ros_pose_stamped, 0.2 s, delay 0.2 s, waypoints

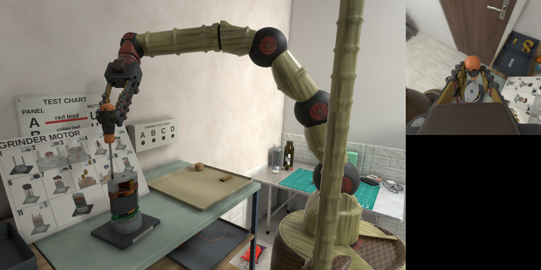R 401 541 344, -49 52 -70, 73 69 0, 32. Camera -244 781 440, 74 -64 -22, -65 -76 0
pose: {position: {x: 0.4014, y: 0.5407, z: 0.3440}, orientation: {x: -0.365, y: -0.846, z: -0.152, w: 0.358}}
gripper: {position: 0.0324}

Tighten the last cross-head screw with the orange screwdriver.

pose: {position: {x: 0.3960, y: 0.5375, z: 0.3360}, orientation: {x: -0.481, y: -0.785, z: -0.200, w: 0.334}}
gripper: {position: 0.0205}
